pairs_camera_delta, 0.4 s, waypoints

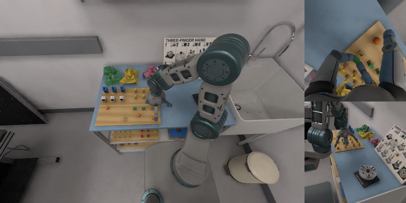R 18 14 783, -2 40 92, -100 4 -3, 15, tips 0 -17 156, 106 0 152, 0 17 156, -105 0 152. Base. Head -2 57. Camera 730, 0 -55 -83

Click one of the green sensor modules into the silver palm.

position x=+98 y=-36 z=-12 rotation rx=-3.5 ry=+0.1 rz=-0.9 grip=-15 thumb thumb_x=+0 thumb_y=+21 thumb_z=-13 index index_x=-4 index_y=+0 index_z=+2 middle middle_x=+0 middle_y=-34 middle_z=-24 ring ring_x=+7 ring_y=+0 ring_z=+4 | base forward=+0 left=+0 turn_left=+0.0 | head pan=-0.1 tilt=-0.1
